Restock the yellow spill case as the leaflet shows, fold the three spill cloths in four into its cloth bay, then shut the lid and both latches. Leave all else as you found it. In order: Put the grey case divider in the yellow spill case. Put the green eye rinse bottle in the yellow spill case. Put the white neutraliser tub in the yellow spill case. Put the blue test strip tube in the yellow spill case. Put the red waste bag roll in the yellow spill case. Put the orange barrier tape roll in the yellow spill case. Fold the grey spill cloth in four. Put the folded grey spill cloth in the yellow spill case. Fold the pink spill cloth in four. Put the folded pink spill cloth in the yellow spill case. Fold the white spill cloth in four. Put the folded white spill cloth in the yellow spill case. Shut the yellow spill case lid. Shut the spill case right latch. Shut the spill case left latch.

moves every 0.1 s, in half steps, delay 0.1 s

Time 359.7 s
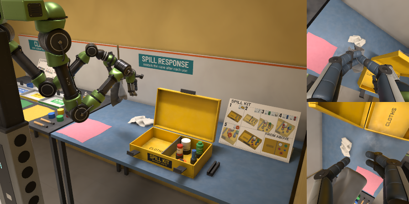C522 R472643647518594528481532407037t500473645i512526646m488526647e400641569 L443620669530584545595477481000t500507644i512500645m488497646e343629631

R517518440494490501500
R520520430493490500500
R522522424493488500500
R523522422493488500500
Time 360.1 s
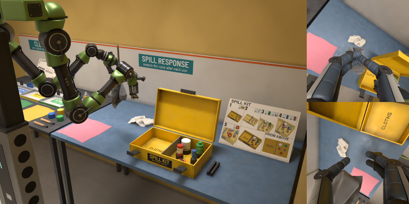C522 R475646638517595527486529405037t500473645i512526646m488526647e400641567 L443620669530584545595477481000t500507644i512500645m488497646e343629631

R523524422493488500500
R522524424493488500500
R520522427493488500500
R517518435493490500500
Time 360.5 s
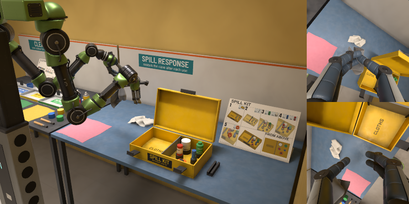C522 R479649626515596524492526404037t500473645i512526646m488526647e399642565 L443620669530584545595477481000t500507644i512500645m488497646e343629631

R513514449493492500500
R509510463
hold
hold
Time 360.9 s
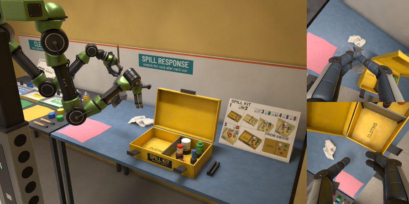C522 R481652618514597522496523403037t500473645i512526646m488526647e400642564 L443620669530584545595477481000t500507644i512500645m488497647e343629631

hold
hold
hold
hold
